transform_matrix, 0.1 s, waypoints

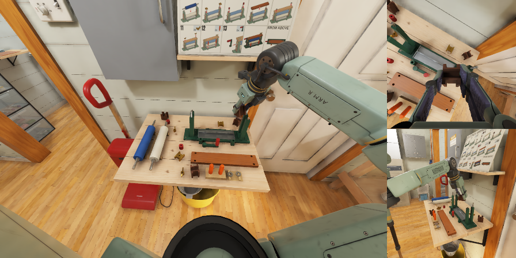R 741 11 223, 41 19 -89, 69 -71 16, 33. Base. Head 21 43. Camera 233 30 540, 68 26 -69, 36 -93 0
matrix: 0.599 0.688 0.410 0.741 0.679 -0.708 0.194 0.011 0.424 0.162 -0.891 0.223; gripper: 0.033
base: 0.000 0.000 0.000
head: 0.369 0.758

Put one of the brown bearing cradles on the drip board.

matrix: 0.707 0.374 0.600 0.782 0.322 -0.926 0.198 -0.032 0.629 0.053 -0.775 0.234; gripper: 0.024
base: 0.000 0.000 -0.001
head: 0.367 0.756
